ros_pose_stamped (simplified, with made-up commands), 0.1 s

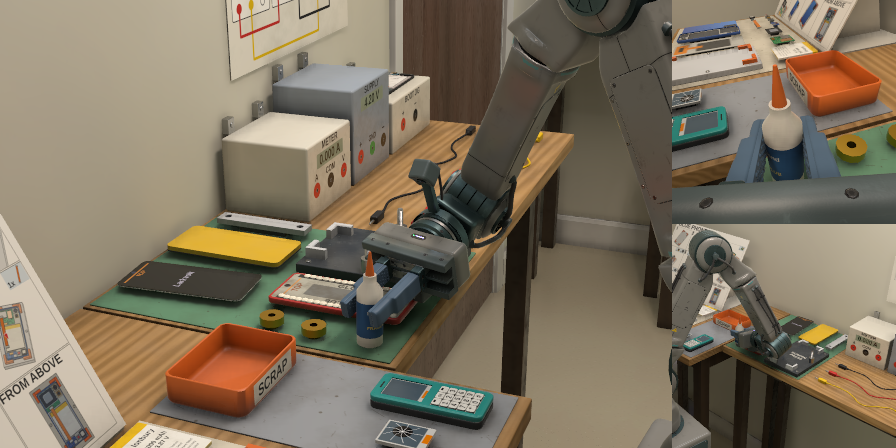R 429 83 44, 11 96 -24, 99 -12 1, 27. Base. Camera -79 926 539, 50 -78 -37, -85 -53 -2
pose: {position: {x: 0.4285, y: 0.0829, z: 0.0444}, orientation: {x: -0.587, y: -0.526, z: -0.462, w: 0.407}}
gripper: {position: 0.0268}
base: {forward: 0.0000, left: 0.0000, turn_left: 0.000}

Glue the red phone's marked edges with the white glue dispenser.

pose: {position: {x: 0.4287, y: 0.0829, z: 0.0446}, orientation: {x: -0.587, y: -0.527, z: -0.462, w: 0.406}}
gripper: {position: 0.0597}
